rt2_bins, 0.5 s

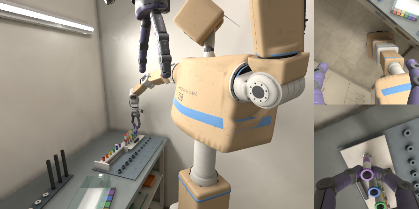R 166 -734 107, -1 1 -100, -47 88 1, 9, tips 0 -13 145, 0 13 146. L 328 243 634, 0 0 -100, 0 -100 0, 126, tips 0 75 146, 0 -74 147. Base. Camera 430 564 646, -32 -91 -25, -94 33 -1

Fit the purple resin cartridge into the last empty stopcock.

0 128 128 136 128 128 128 215 128 112 134 128 150 137 128 128 128 128 128 128 0 128 128 128 128 128 128 128 128 128
